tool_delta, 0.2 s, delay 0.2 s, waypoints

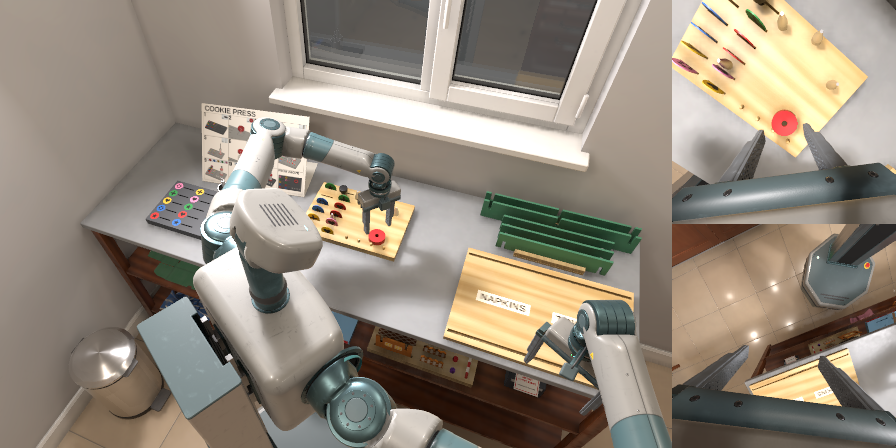R 420 997 390, 0 100 0, -60 0 80, 128. L 88 1233 1020, -1 100 -1, 91 1 42, 70. Base. Camera 1330, -3 77 64, 100 4 0

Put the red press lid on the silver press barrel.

R500501499500500500500 L501501533499500500500 B500500500
